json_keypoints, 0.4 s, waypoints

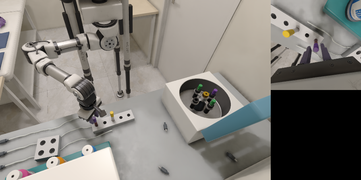R 609 -176 105, 0 -1 -100, 71 -70 0, 32. Base. Camera 1017 -130 775, -59 24 -77, 35 94 3
{"arm": {"points": [608.9, -175.1, 224.6, 590.5, -157.6, 104.5, 627.2, -193.8, 104.7]}, "base": [0.0, 0.0, 0.000]}

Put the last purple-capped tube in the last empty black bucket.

{"arm": {"points": [608.8, -175.1, 222.6, 597.2, -164.3, 102.5, 620.4, -187.1, 102.7]}, "base": [0.0, -0.2, 0.000]}
